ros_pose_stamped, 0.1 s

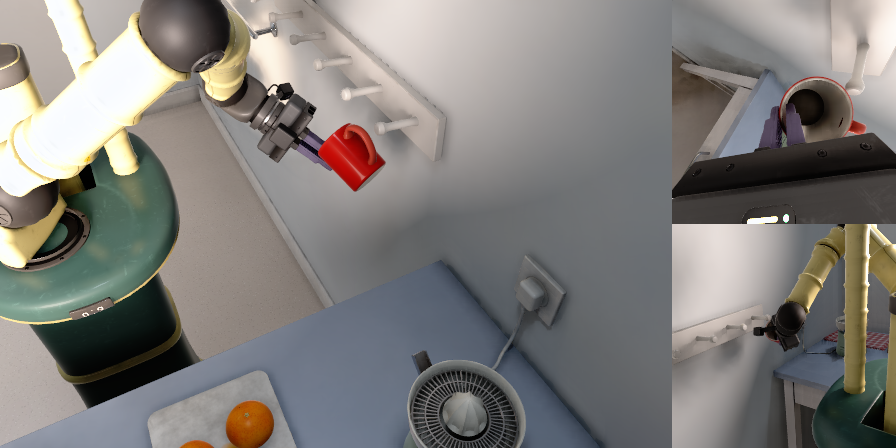R 108 486 218, 54 60 -58, 20 58 79, 8. Camera 813 167 831, -64 30 -71, 45 89 -3
pose: {position: {x: 0.1082, y: 0.4858, z: 0.2177}, orientation: {x: 0.214, y: 0.863, z: 0.403, w: 0.216}}
gripper: {position: 0.0079}

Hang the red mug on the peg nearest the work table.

pose: {position: {x: 0.1028, y: 0.4913, z: 0.2197}, orientation: {x: 0.193, y: 0.866, z: 0.405, w: 0.221}}
gripper: {position: 0.0002}
